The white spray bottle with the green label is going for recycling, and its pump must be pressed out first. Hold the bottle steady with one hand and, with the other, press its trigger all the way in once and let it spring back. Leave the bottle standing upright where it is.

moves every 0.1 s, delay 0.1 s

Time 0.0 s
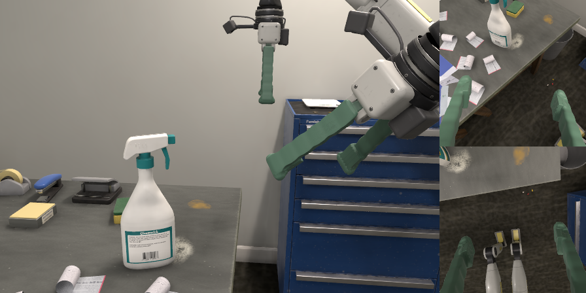C516 R529532471500600500509500600124e582451520 L532540368453573549581514557124e610472269

hold
R497504495500499502500 L495500503500501501500
R491511488500498505500e498502499 L487499507500502503500
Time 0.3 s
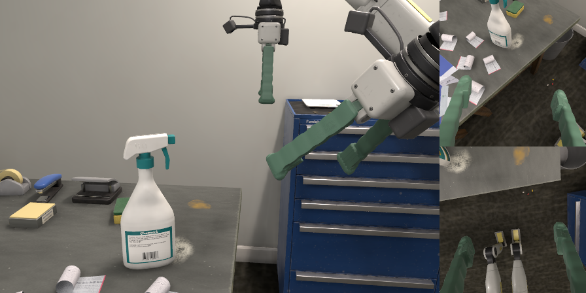C516 R529532471500600500509500600124e582451520 L531540369453573550581514556124e610472269

R484520479499496510500e494506499 L476499513501503505500
R478526470499495514500e490511499 L467498518501504508500
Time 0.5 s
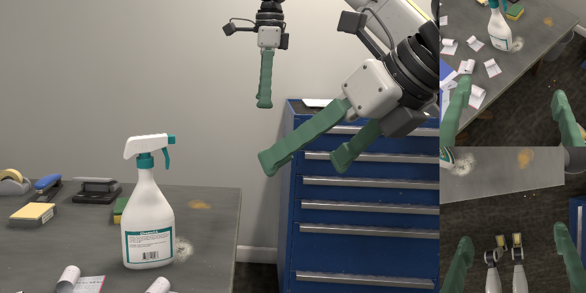C516 R526535467495600500507500600124e582452519 L528540371452572550582516555124e608471270

R474530465498494516500e486515496 L463498521502505509500
R474531463498494517500e482520494 L461498522502506510500
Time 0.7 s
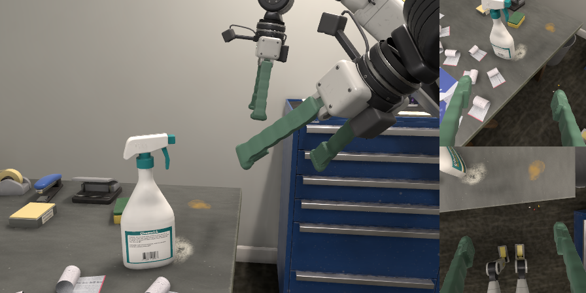C516 R523539463487599500504501600124e580454518 L522539374450569552582520553124e603469273

R473532463498494517500e476529494 L461498522502506510500
R473531464498493517480e476531492 L462498523502506510489
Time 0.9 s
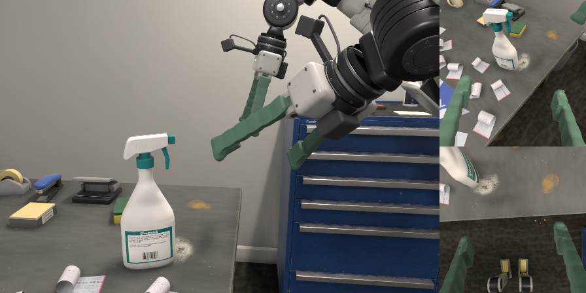C516 R515548453473596497498502600124e576458516 L512539380447564556583526549124e597468276

R472532465498493518500e478531489 L462500524502505510500
R471532466497494518500e478535489 L462501524502505510500
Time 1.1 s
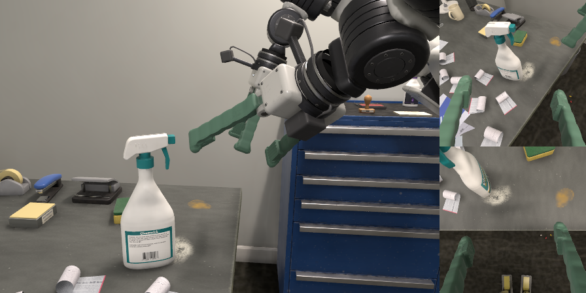C516 R510555445462592495493503600124e570465514 L504539385446560559584531545120e591468280

R471532466498493517500e476544489 L463501524502506510500
R470532467498493518500e478545488 L464502525502506510500
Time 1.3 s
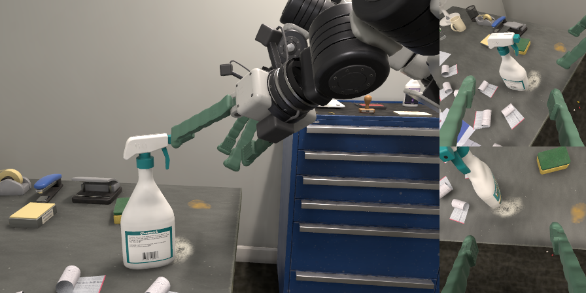C516 R503561438451587491488503599106e566472511 L496539390444556561583536542113e584469284

R469533470498494518500 L465505526502505510500
R468532473498494518500 L466507527502505511500
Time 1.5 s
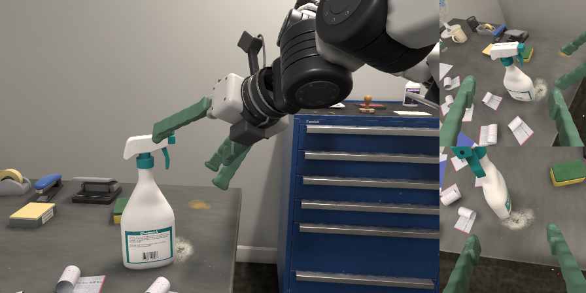C516 R497569431441580488483502598104e561482508 L488540396443551564582542539113e578470289

R473527480498494515500 L473508522502504509500
R480519488499496510500 L483506516502503506500
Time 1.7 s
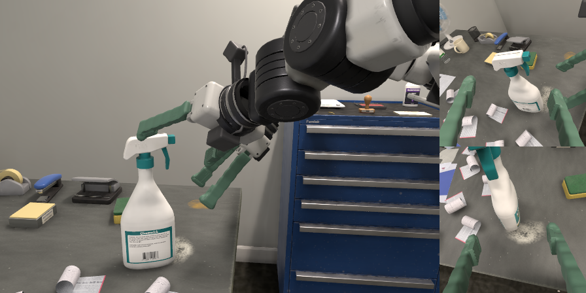C516 R490575426433572485478501598104e558489505 L481542401442547567580547536113e571473294

R489509495499498506500 L492502509
R496503498
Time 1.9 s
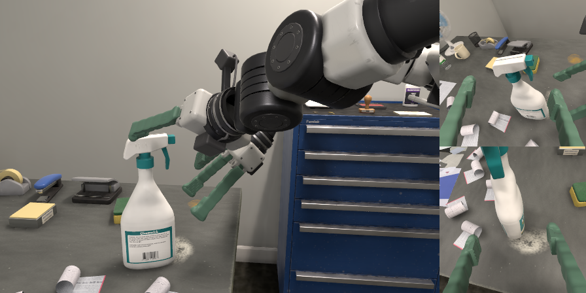C516 R486579424429568483476500597104e556494504 L478543404442544569580549535113e567475296

L500499500500500501500
hold
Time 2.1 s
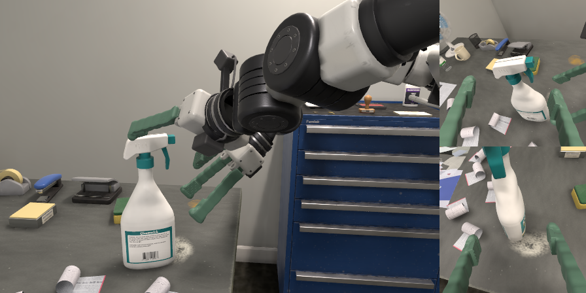C516 R486579423428567482476500597104e556495504 L478543405442544569579550535113e566476297

hold
R497503500
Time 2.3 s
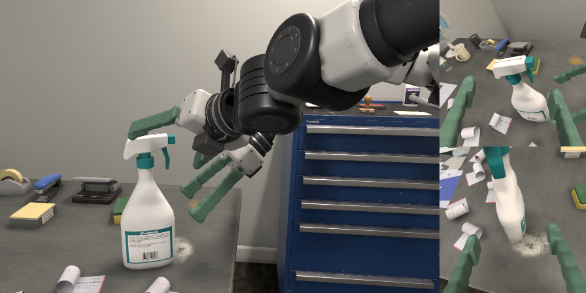C516 R486579423428567482476500597104e556496504 L478543405442543569579550535113e566476297

R492507498
R485513496500499501500e498508494
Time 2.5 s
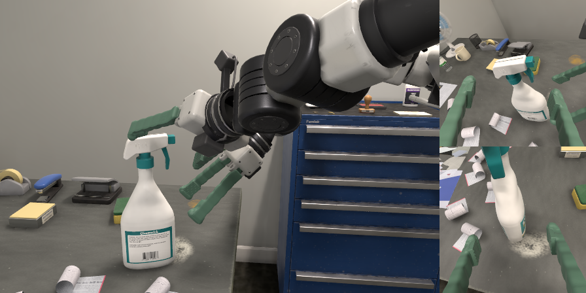C516 R485580423428567482476500597104e556496504 L478543405442543569579550535113e566476297

R480519494
R477522494 L498503503e497508499
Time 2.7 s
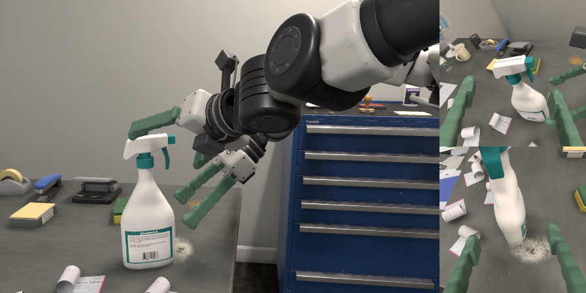C516 R482582423428567482475500597104e555498503 L478543405442543569579550535113e566476297

R476523494500499500500 L494506507e493515500
R478520494 L489509513e487519505
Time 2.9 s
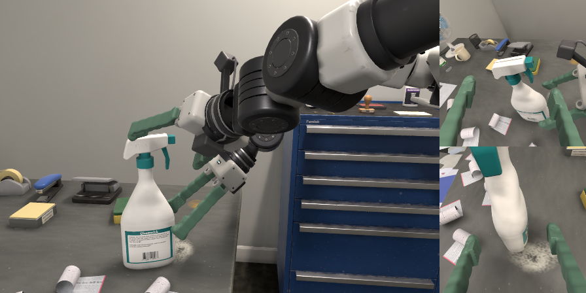C516 R476588421428567482475500597104e555502500 L477544405442544569579550535113e566477297

R481516494500500500460 L484511519e482520512
R487512496500500500460 L482513522e480523515
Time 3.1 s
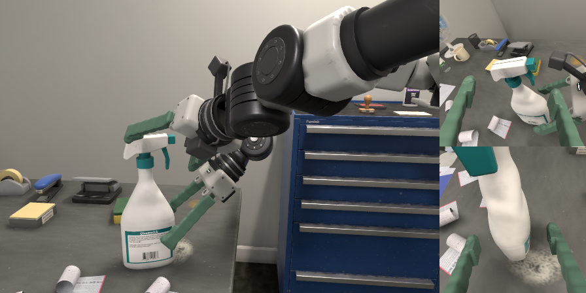C516 R472592420428567481475500597104e554506498 L475546409442544569579550535113e563481298

R492508497499500501460 L482514522e481525515
R495504500 L484512519501499500500e483525514
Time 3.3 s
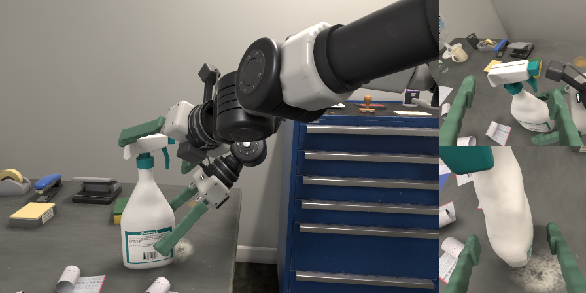C516 R469595419428567481475500597100e554508495 L471549414442544569579550535113e559486302

R499502500500500500460 L486510517e487518513
R500499500500500500460 L490507512e491510511
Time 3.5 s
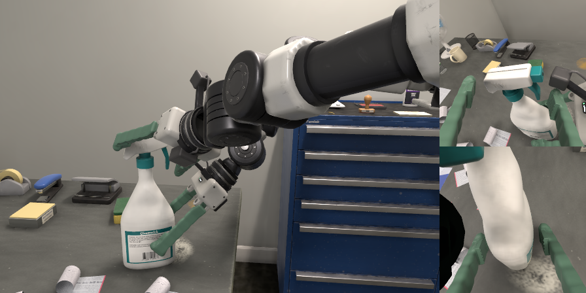C516 R468595419428567481475500597074e554509495 L467551418442543569579549536113e555491305

R500499500500500500460 L494505508
R500499500500500500460 L497502504500500501500
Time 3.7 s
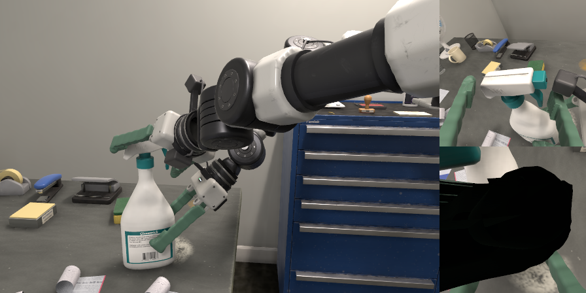C516 R468596419428567481475500597056e554509495 L465553420442543569579549536113e553494307

R500499500500500500490
R500499500500500500490 L500500500
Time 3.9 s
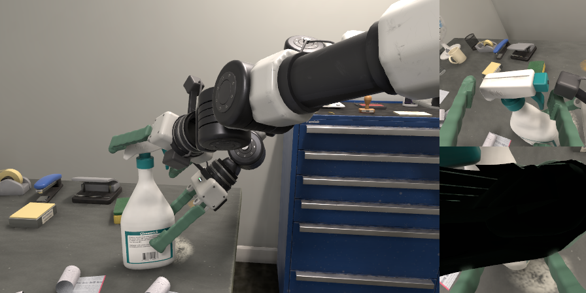C516 R468596419428567481475500597055e554509495 L465553421442543569579550536113e552494308

R500499500500500500490
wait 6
R500498500
hold
hold
L501499500500500500481
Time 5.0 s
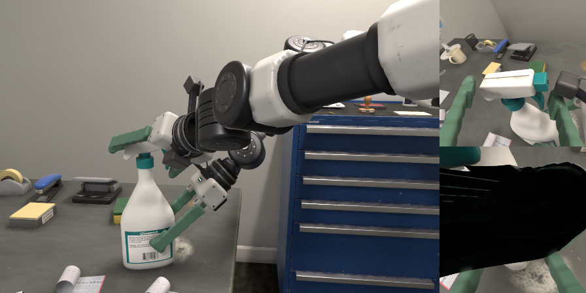C516 R468595419428567481475500597055e554509495 L464553421441543569579550536113e552494308

L501499499500500500470
L499498499
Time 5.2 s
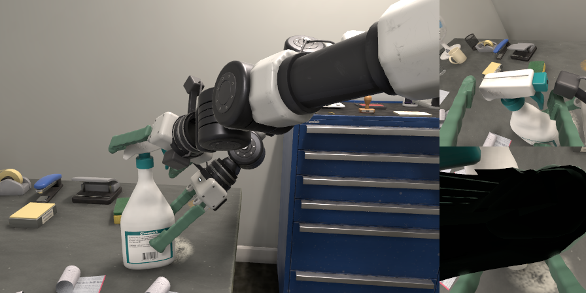C516 R468595419428567481475500597055e554509495 L465553421441543569579550536113e552494308

L498498499500500500463
L498498499
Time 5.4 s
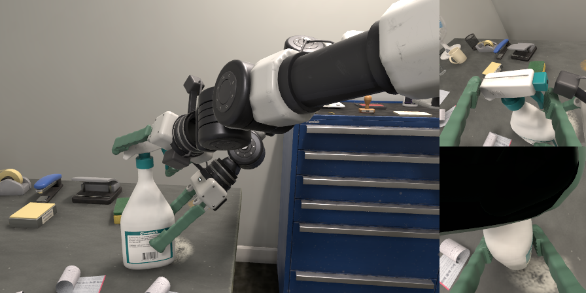C516 R468595419428567481475500597055e554509495 L464553420441543569579550536095e552494308

L499499499500500499500
hold
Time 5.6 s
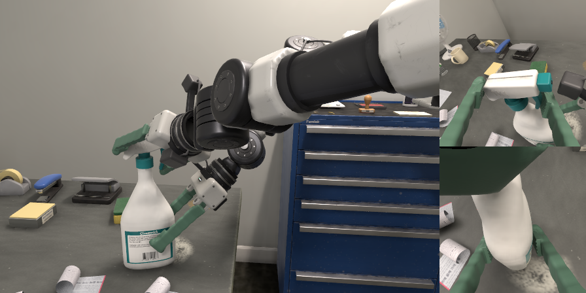C516 R468595419428567482476500597055e554509494 L463552420440542568578551536081e552494308

hold
hold
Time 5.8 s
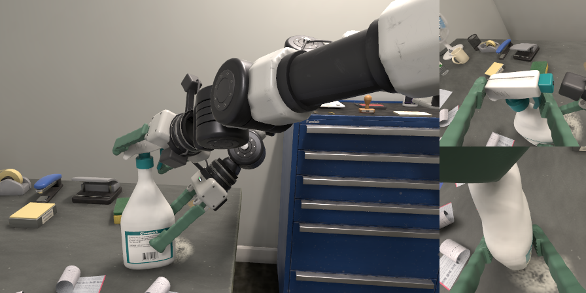C516 R468595419428567482475500597055e554509494 L463552420440542568578551537080e552494308

L504501501500501499528
L505502502500501498536
L505503502500501498500
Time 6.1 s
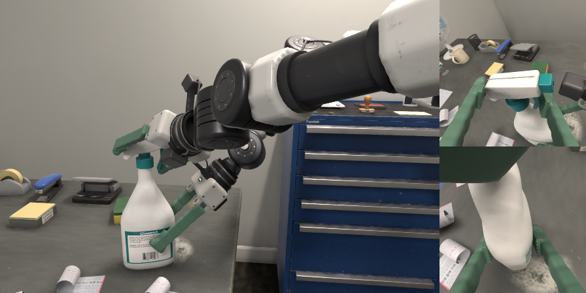C516 R468595419428567482475500597055e554509494 L463552420440542568578551537080e552494308

hold
L500500500
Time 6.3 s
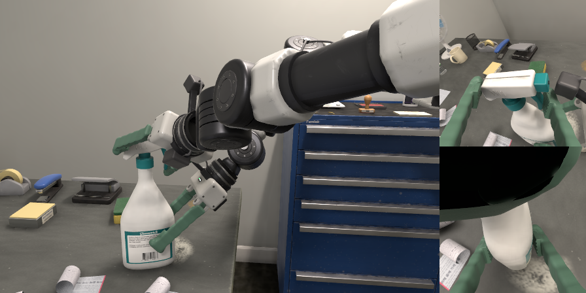C516 R468595419428567481474500597055e554509495 L465553420441543568579550536098e552494308

hold
hold
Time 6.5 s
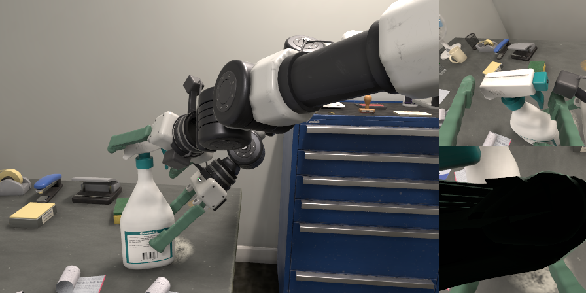C516 R468595419428567481475500597055e554509495 L464553420441543568579550536116e552494308

R501498500500500501540 L501499500
R501498500500500501540 L503498497
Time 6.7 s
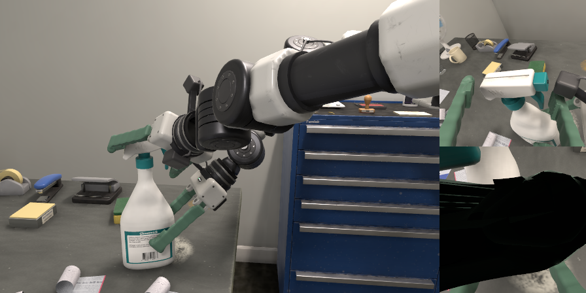C516 R468595419428567481475500597055e554509495 L464553420441543568579550536116e552494308

R500498500500500500540 L506496494
R501501500500500499540 L511492488
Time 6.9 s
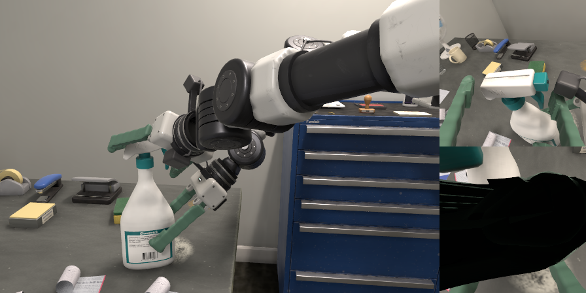C516 R468595419428566481475500597057e554509495 L465553420441543568579550536116e553493308

R501502500500500500530 L514489483
L516487481
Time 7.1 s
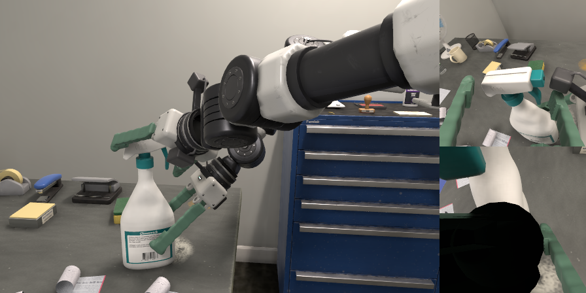C516 R468595419428567481475500597088e554509495 L467551418441543568579550536116e554492305

R501500500 L517487480
R505496501 L517488480e517496478
